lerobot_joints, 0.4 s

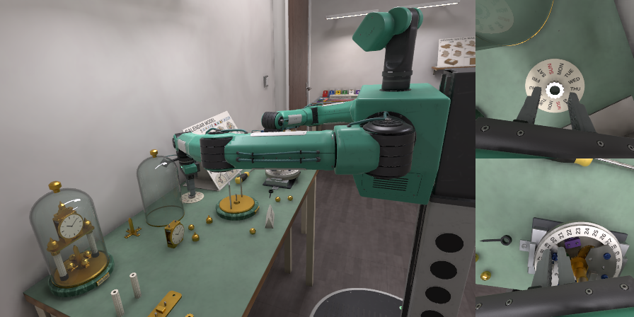R joints 74 41 -76 120 -99 99 -123, 478 -142 922, 0 0 -100, 35 -94 0, 10. L joints 89 13 -100 55 -85 81 -90, 756 95 885, 0 0 -100, 75 -66 0, 41. Torso joints 604. Base. Camera 108 936 1383, 42 -84 -34, -90 -43 -7
{"right_j1.pos": 73.5, "right_j2.pos": 40.6, "right_j3.pos": -76.1, "right_j4.pos": 120.3, "right_j5.pos": -99.3, "right_j6.pos": 98.6, "right_j7.pos": -122.8, "right_grip.pos": 9, "left_j1.pos": 88.9, "left_j2.pos": 13.3, "left_j3.pos": -99.9, "left_j4.pos": 54.9, "left_j5.pos": -85.1, "left_j6.pos": 81.0, "left_j7.pos": -90.2, "left_grip.pos": 37, "t1.pos": 604.1, "forward.pos": 0.0, "left.pos": 0.0, "turn_left.pos": 0.0}

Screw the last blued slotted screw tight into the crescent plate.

{"right_j1.pos": 73.2, "right_j2.pos": 40.7, "right_j3.pos": -76.4, "right_j4.pos": 120.3, "right_j5.pos": -99.8, "right_j6.pos": 98.4, "right_j7.pos": -122.8, "right_grip.pos": 0, "left_j1.pos": 88.9, "left_j2.pos": 13.3, "left_j3.pos": -99.9, "left_j4.pos": 55.0, "left_j5.pos": -85.1, "left_j6.pos": 81.0, "left_j7.pos": -90.1, "left_grip.pos": 37, "t1.pos": 604.1, "forward.pos": -0.1, "left.pos": 0.0, "turn_left.pos": 0.0}
